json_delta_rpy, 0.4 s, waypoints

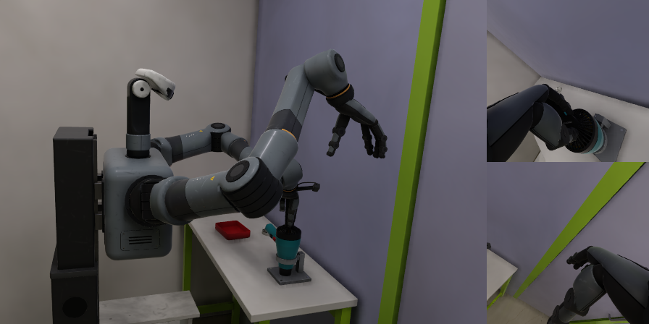R 540 -276 524, 0 0 -100, 100 0 0, 96, tips 17 -13 122, 29 106 123, 6 107 125, -18 107 121. L 562 86 208, 0 0 -100, -44 -90 0, 23, tips 17 -27 123, 25 -67 124, 6 -67 124, -14 -43 56. Base. Camera -50 -1192 717, 31 92 -22, 95 -31 6

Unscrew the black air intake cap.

{"right": {"position": {"x": 0.2, "y": -0.1, "z": 0.2}, "thumb": {"thumb_x": 0.0, "thumb_y": 0.1, "thumb_z": 0.0}}, "left": {"position": {"x": 0.9, "y": 0.4, "z": 3.3}, "rotation": {"roll": 0.1, "pitch": -0.2, "yaw": 31.9}, "grip": 0.10, "thumb": {"thumb_x": 0.8, "thumb_y": -7.2, "thumb_z": -1.5}, "index": {"index_x": 0.0, "index_y": 2.7, "index_z": -0.8}, "middle": {"middle_x": 0.0, "middle_y": 4.4, "middle_z": -1.4}, "ring": {"ring_x": 0.1, "ring_y": 0.2, "ring_z": 0.2}}}
